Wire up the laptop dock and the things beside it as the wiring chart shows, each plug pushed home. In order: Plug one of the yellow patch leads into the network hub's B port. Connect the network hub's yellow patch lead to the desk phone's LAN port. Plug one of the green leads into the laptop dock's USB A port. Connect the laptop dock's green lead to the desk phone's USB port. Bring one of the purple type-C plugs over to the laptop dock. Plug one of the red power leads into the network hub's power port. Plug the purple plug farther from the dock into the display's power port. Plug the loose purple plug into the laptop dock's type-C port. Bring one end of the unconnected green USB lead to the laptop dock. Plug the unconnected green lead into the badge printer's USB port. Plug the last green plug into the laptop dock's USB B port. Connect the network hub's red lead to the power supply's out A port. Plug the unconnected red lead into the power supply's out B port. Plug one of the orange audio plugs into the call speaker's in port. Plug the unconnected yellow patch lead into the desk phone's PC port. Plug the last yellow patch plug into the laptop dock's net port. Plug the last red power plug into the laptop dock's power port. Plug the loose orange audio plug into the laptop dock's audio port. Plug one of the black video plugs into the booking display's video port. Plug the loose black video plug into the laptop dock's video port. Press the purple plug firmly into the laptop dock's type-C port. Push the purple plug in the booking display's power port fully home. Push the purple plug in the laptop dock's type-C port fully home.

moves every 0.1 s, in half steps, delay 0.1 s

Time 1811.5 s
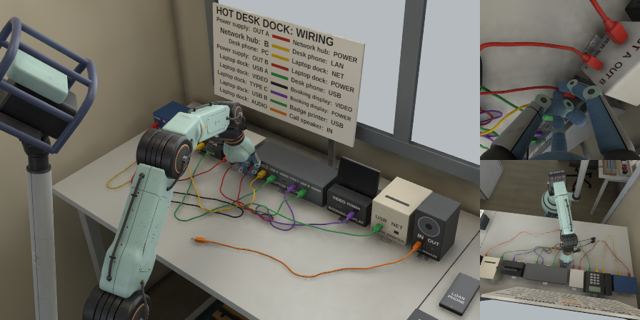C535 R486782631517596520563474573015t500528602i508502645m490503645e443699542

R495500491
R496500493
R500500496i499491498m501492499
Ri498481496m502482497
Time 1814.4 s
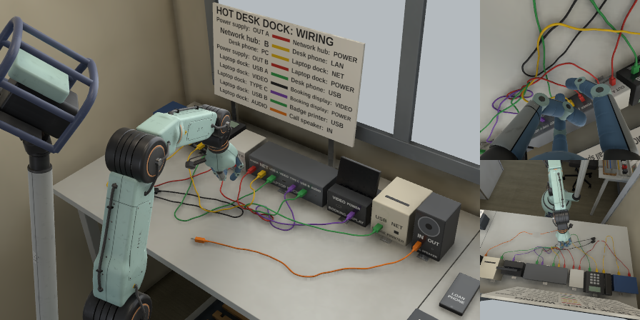C535 R471769604504596526511474596028t500529602i517509647m484509647e433680514

R474500436496420500500
R474502436495420499500
R473504434497418499500
R472508433497420499500
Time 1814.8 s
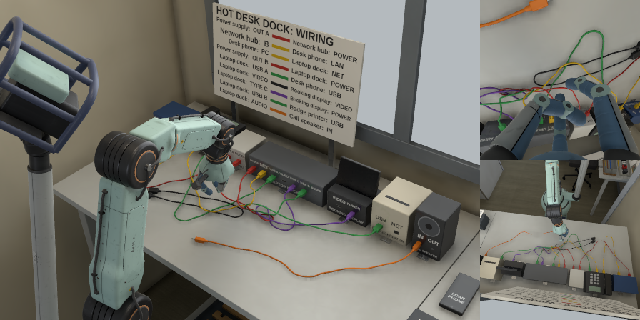C535 R465769590489597522454476585028t500529602i517509647m484509647e430678507

R470518429497424499500
R470528429496430498500
R473540437497448499500
R476550447497466499500
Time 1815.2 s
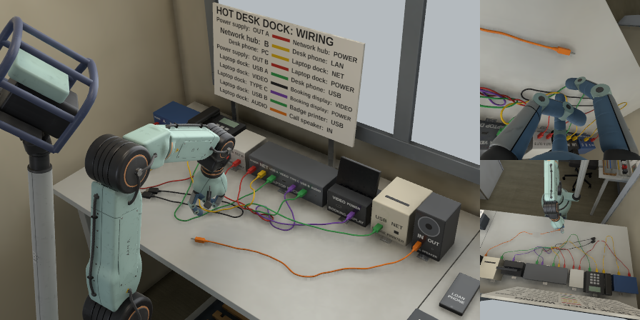C535 R458772574480597512415477546028t500529602i517509647m484509647e426676501

R486544469497484499500
R495532487
R498518497500500500500
hold
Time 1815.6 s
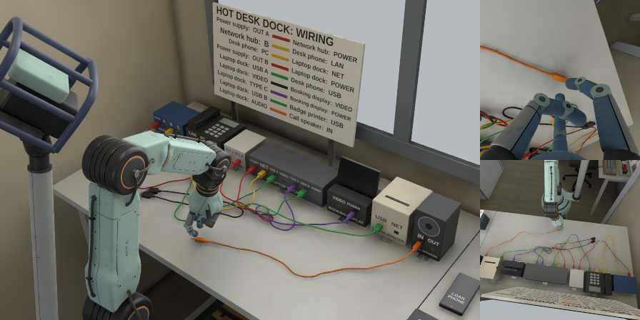C535 R454782567479597507408477533028t500529602i517509647m484509647e426676501

hold
hold
R502500499
R503504498500498500500
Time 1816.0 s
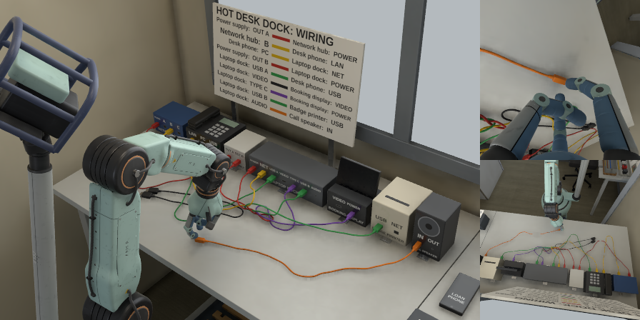C535 R454782566479597508408477533028t500528602i517509647m484509647e426676501

R503506498
R504508500500498500500
R504508500500496500500
R503508498
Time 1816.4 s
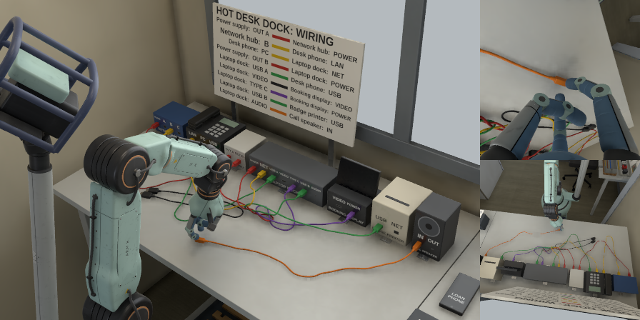C535 R455784566479597507408477531028t500529602i517509647m484509647e426676502

R503508498500498500500
R505508497500498500500
R505508497499498498500
R502508499
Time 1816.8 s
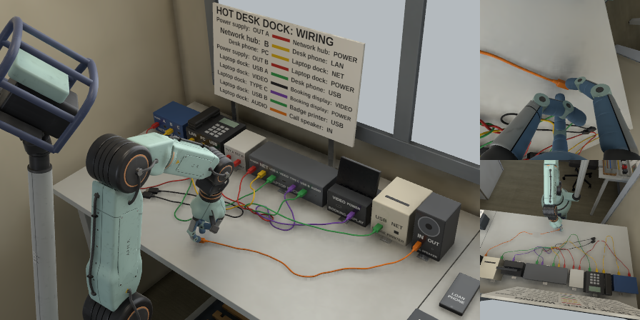C535 R456785566478597507407477529028t500528602i517509647m484509647e427676503

R501510502500498500500
R501512502
R500510500
R499510498
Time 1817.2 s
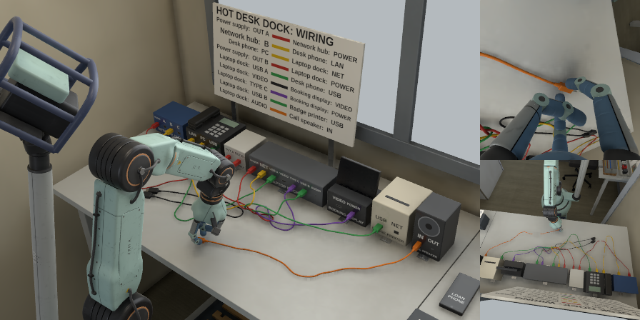C535 R456788566479597506407478528028t500529602i517509647m484509647e428677504

R500512500
R500512500
R500500500
Rm498500500
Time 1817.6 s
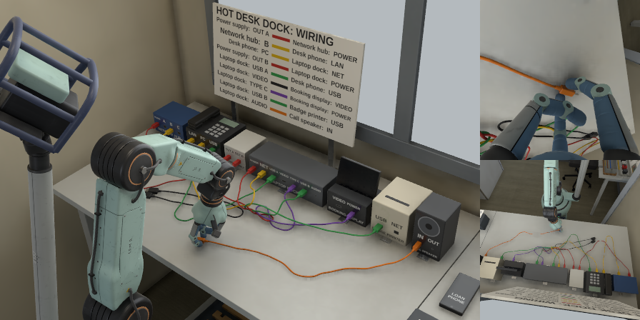C535 R456789565479597507407478528028t500529602i517509646m484509647e429677505

hold
Rm499500500
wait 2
Rm501500500
hold
R500498500
hold
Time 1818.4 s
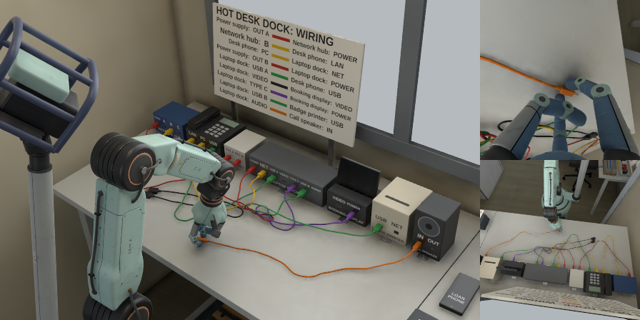C535 R456789565479597506407478528028t500529602i517509646m483509647e429677505

hold
hold
Ri492496500m508496500
hold
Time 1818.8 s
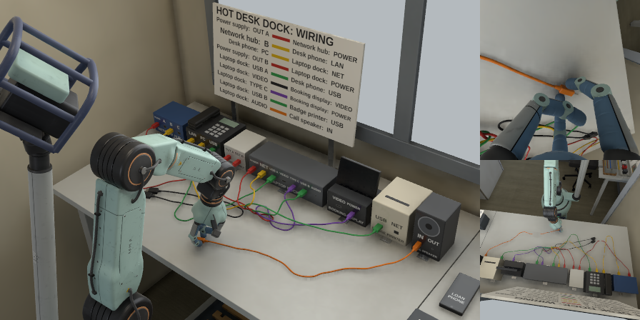C535 R456789565479597506407478528028t500528602i517509646m484509646e428677505

hold
Ri493496499m506496499
Ri490495497m509495497
Ri486494496m512493496
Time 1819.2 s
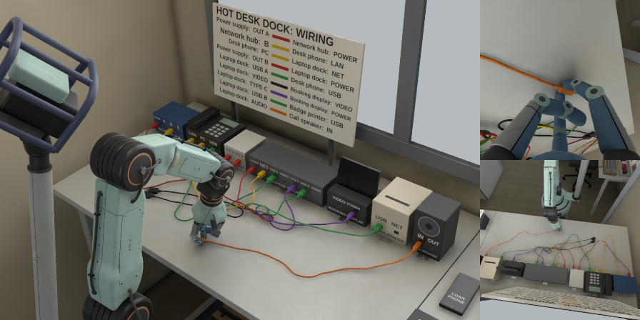C535 R456789565479597506407478528021t500528602i512506648m488506648e428677505

Ri484494494m515493494
Ri482494491m517494491
Ri481495488m520496488
hold
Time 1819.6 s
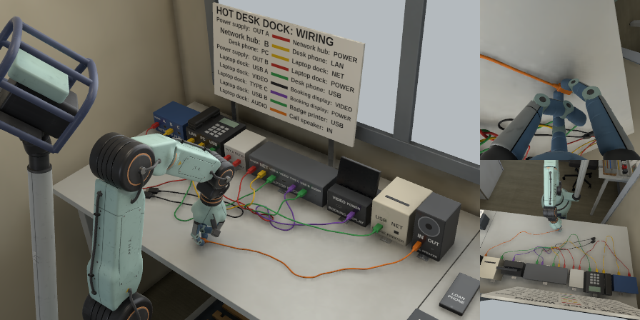C535 R456789566478597506407478528018t500529602i511503648m488503648e428677504

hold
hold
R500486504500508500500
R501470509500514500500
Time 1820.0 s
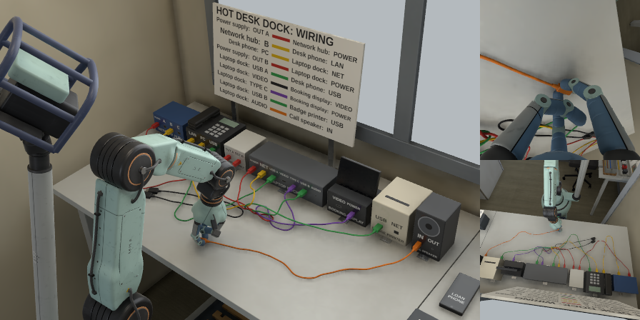C535 R456789566478597506407478529018t500528602i511503647m489502647e428677505

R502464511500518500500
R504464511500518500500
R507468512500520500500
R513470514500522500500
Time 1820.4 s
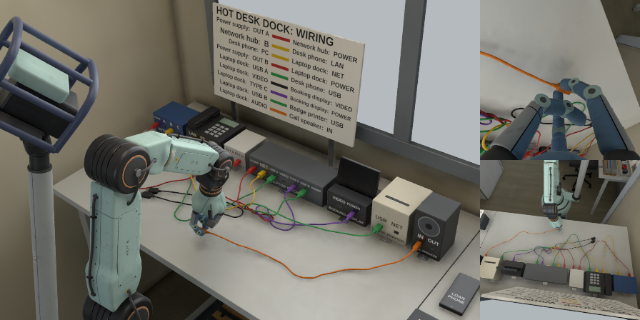C535 R457781568480597509412478542018t500529602i511502647m489502647e426676502

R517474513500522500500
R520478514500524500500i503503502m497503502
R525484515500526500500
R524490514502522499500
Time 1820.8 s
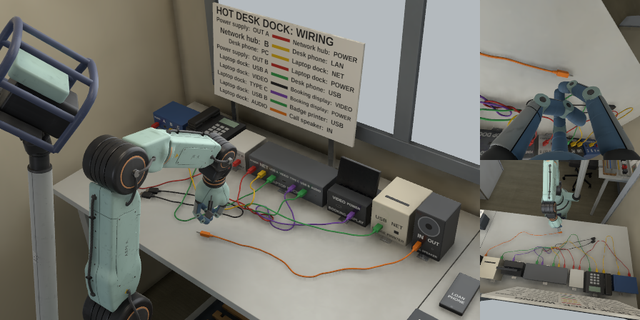C535 R461775571482598513421478557013t500528602i507503645m493503645e426676501

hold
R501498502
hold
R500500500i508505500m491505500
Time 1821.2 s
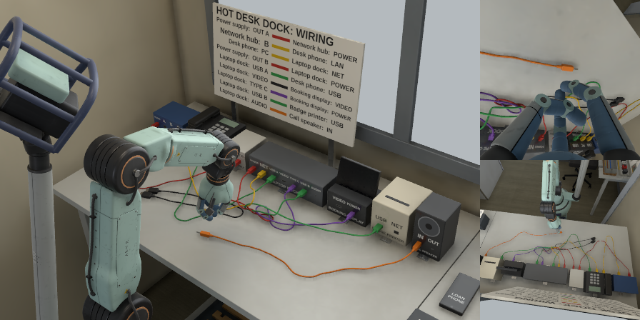C535 R463774573483598515425478562015t500529602i508504646m492505646e426676501

hold
hold
hold
hold
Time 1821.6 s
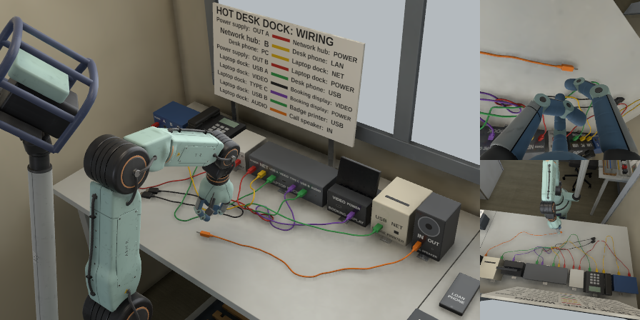C535 R463774573483598515425478562028t500529602i516509646m484509646e426676501

hold
hold
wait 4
R500506500500498500500
R497512499500494500500
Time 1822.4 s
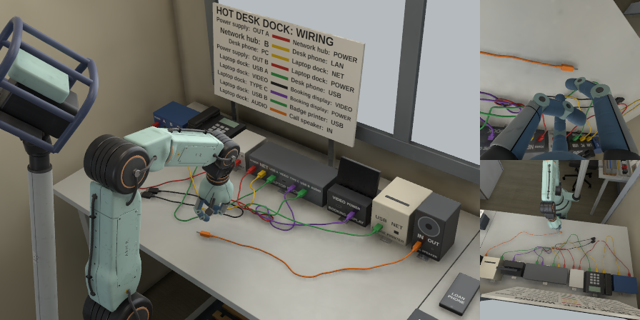C535 R463774573483598515425478562028t500528602i516509646m483510646e426676501

R497516499500492500500
R496516498500490500500
R495518499498490501500
R496520500500488500500
